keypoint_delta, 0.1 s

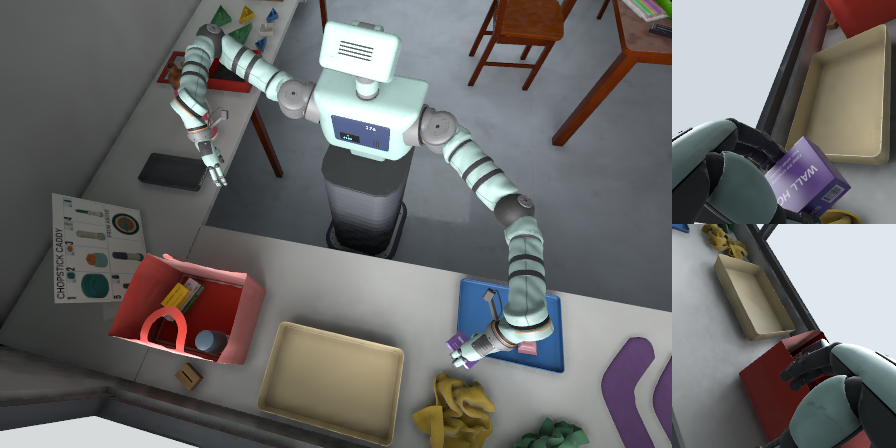R -407 800 555, 0 100 0, 21 0 -98, 73, tips 13 -4 105, 18 82 106, 4 82 105. L 250 873 51, 0 100 0, 80 0 59, 43, tips 12 -10 104, 18 -65 105, 3 -66 105. Base. Camera 1183, -7 91 42, 100 7 0

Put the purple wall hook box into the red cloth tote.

R499500500502501496500500505t500500500i500500500m500500500 L500500500488499491511499509t501488499i500508499m500505499 B510497455
